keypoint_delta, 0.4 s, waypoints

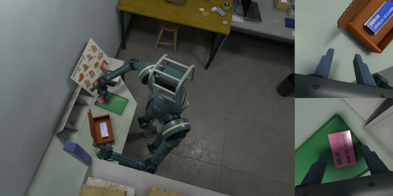R -303 1609 788, -15 98 -14, -66 0 75, 69. L -238 1520 310, -28 92 28, 72 1 70, 40. Base. Camera 1671, 5 90 44, 100 -5 0

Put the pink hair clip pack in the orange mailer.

R515542504500500499503501502 L500500500 B500500500
